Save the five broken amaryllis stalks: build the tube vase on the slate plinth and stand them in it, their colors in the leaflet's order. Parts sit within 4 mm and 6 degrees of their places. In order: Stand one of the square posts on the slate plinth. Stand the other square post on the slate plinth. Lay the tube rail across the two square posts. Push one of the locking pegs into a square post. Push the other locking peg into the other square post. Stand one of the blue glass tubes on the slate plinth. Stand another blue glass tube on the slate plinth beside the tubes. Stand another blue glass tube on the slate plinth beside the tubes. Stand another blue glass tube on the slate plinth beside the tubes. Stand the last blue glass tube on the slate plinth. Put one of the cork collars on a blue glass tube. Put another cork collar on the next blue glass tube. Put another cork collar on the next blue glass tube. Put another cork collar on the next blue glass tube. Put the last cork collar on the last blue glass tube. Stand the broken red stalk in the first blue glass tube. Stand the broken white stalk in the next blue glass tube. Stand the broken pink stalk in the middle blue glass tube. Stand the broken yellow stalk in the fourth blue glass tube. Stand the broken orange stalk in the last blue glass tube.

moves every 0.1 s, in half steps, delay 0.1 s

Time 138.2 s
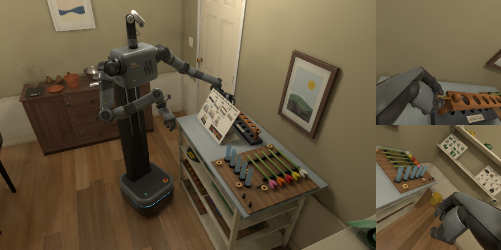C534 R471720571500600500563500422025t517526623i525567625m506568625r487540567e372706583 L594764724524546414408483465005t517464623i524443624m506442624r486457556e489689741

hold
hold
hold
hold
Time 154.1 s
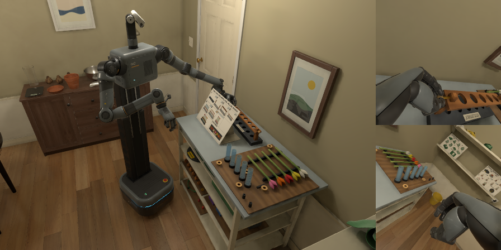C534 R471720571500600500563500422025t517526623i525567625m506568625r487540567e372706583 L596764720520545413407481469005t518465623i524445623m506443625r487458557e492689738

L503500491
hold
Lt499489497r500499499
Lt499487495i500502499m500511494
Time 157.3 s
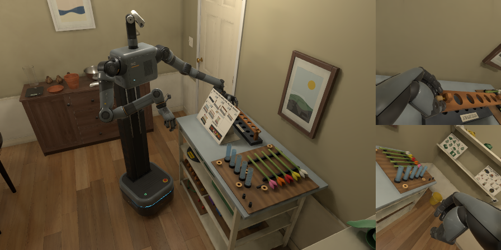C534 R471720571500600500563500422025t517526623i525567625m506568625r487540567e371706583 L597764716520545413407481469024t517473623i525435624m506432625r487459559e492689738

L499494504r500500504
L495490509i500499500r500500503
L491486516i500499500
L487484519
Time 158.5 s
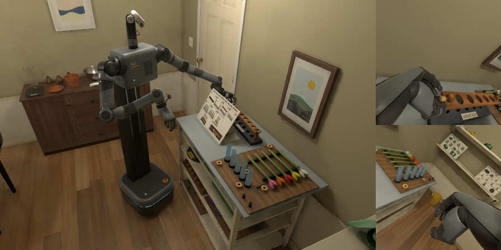C534 R471720571500600500563500422025t517526623i525567625m506568625r487540567e372706583 L594760722520545413407481469030t517476624i526431625m506430625r487460566e487686746

L499482502
L500464500
L498444499
L496432499
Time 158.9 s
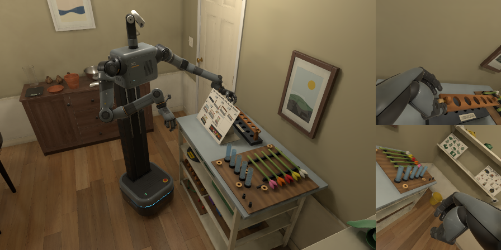C534 R471720571500600500563500422025t517526623i525567625m506568625r487540567e372706583 L594755722520545413407481469030t517476624i526431625m506430625r487460566e486684749

L496430499
L498438499
L501452498
L501466498
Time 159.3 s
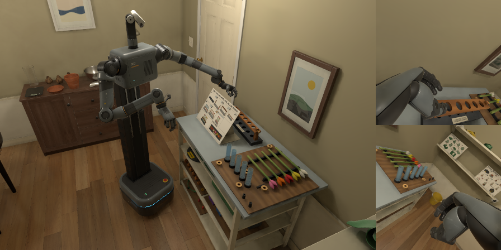C534 R471720571500600500563500422025t517526623i525567625m506568625r487540567e372706583 L594740722520546413407481468030t517476624i526431625m506430625r487460566e483673758

L501484498
L500496500
hold
hold
B500500499
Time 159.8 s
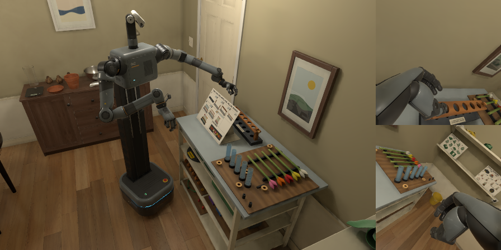C534 R471720571500600500563500422025t517526623i525567625m506568625r487540567e372706583 L594737722520545413407481469030t517476624i526431625m506430625r487460566e483670760

B500500489
B500500472
R499500497 L499498496 B500500456
B500500453
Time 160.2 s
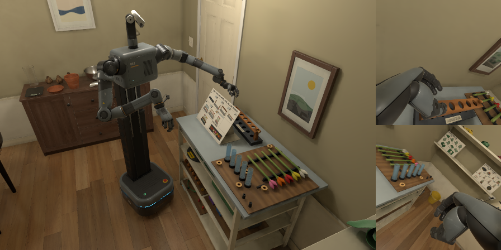C534 R466720568500600500559500419025t517526623i525567625m506568625r487540567e369706584 L596738713516545412405481473030t517476624i526431625m506430625r487460566e485670757

R497502495 L500498494 B500500464
B501500483
R501498504 L499500508 B509500493
L500502510 B524500489
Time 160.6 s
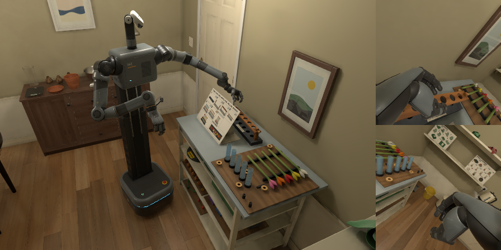C534 R455720561500600500551500414025t517526623i525567625m506568625r487540567e359706588 L599737692508546411403482482030t517476624i526431625m506430625r487460566e495670747

B539499477
R509508485 L509506483 B547499468
B548498467
B542499472
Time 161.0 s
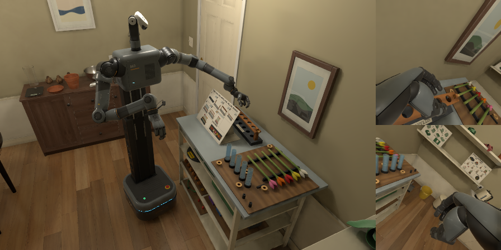C534 R459720545500600500545500411025t517526623i525567625m506568625r487540567e363706578 L610738666501545411402481489030t517476624i526431625m506430625r487460566e507670730

B529499482
L490494521
L492494526498500500500
hold
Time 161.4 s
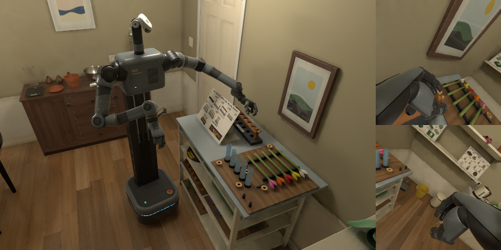C534 R459721531500600501541501409025t517526623i525567625m506568625r487540567e365706570 L616738645497546411402481494030t517476624i526431625m506430625r487460566e518670713

hold
hold
hold
hold
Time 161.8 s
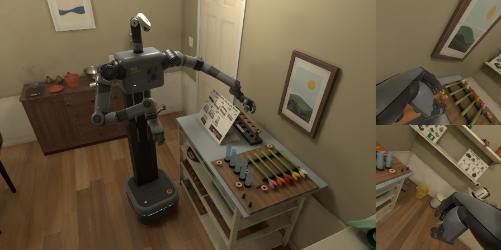C534 R458720535500600500541500409025t517526623i525567625m506568625r487540567e365706571 L615737650497545411402481493030t517476624i526431625m506430625r487460566e517670714

L498498502
hold
R497496508
L500500498500502498500t500503500i500497500m500497500
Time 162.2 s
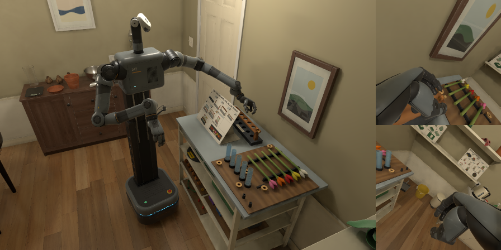C534 R458720534500600500541500409025t517526623i525567625m506568625r487540567e365706570 L615737649497545411402481493030t517476624i526431625m506430625r487460566e517670713

L501500486504506494500t500507500i501493500m500493500
L499500478507512488500t500506500m500494500
L496498472509518483500
R498498502 L494496472511524479500
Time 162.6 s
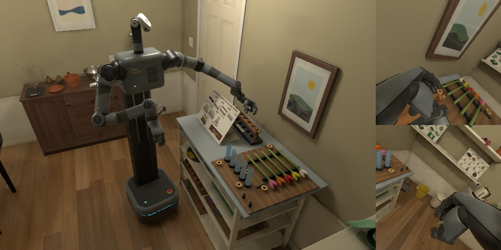C534 R458720534500600500541500409025t517526623i525567625m506568625r487540567e365706570 L615738646494549413401487499042t517482624i526424625m506424625r487460566e517671713

L494494470514526477500
L494498470514526475500
L496498466514526475500
L496498468516526475500
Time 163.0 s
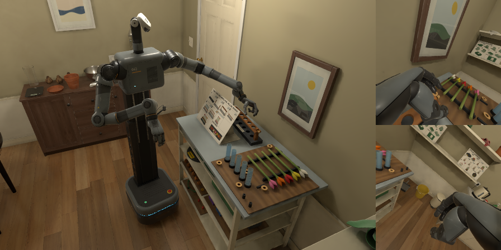C534 R458720534500600500541500409025t517526623i525567625m506568625r487540567e365706570 L613737640488559420402504518043t517483624i526424625m506424625r487460566e518675709

L494496470516526475500
L494496472514526477500
L494496472514526477500e513502481
L494498472514526475500e513500483
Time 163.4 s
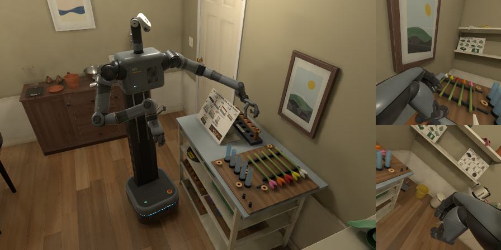C534 R458720534500600500541500409025t517526623i525567625m506568625r487540567e365706570 L612737633485570430409518538043t517483624i526424625m506424625r487460566e520677705

L496498470514526475500
L494498470514526477500
L494496472514526477500
L494496472514526475500
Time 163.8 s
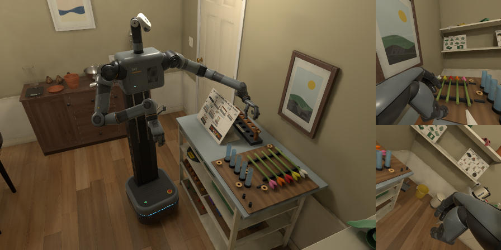C534 R458720534500600500541500409025t517526623i525567625m506568625r487540567e365706570 L611737627485579441423529557043t517483624i526424625m506424625r487460566e523678701

L492498471514526475500
L492498471514526477500
L492498471516526477500
L492498471516526475500
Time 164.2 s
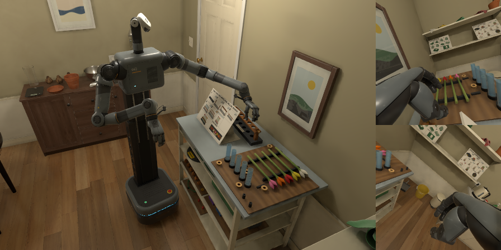C534 R458720534500600500541500409025t517526623i525567625m506568625r487540567e365706570 L609737621490587452442534574043t517483624i526424625m506424625r487460566e525678698

L490498469514526475500
L490498469514526477500
L486498467514526477500
L484498465514526475500e510490493
